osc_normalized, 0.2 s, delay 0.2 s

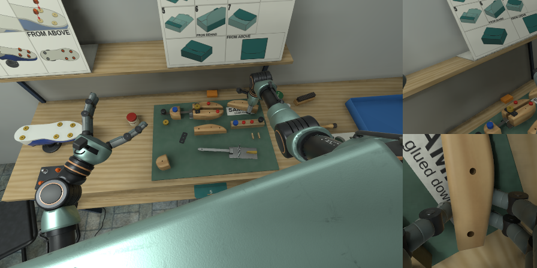R 577 -440 39, 18 -14 -97, 77 -59 23, 31, tips 0 -24 145, 12 25 146, -12 22 146. L 467 99 386, 71 -70 10, -65 -70 -31, 126, tips 0 75 145, 12 -74 147, -12 -74 147. Base. Camera 114 -22 821, 44 -15 -88, -33 -95 0

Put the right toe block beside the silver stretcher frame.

[-0.005, 0.004, 0.141, -0.024, -0.071, 0.028, 0.75, 0.000, 0.000, 0.000, 0.000, 0.000, 0.000, 0.000, 0.000, 0.000, 0.000, 0.000, 0.000, 0.000, 0.000, 0.000, -1.00, 0.000, 0.000, 0.000, 0.000, 0.000, 0.000, 0.000, 0.000, 0.000, 0.000, 0.000, 0.000]
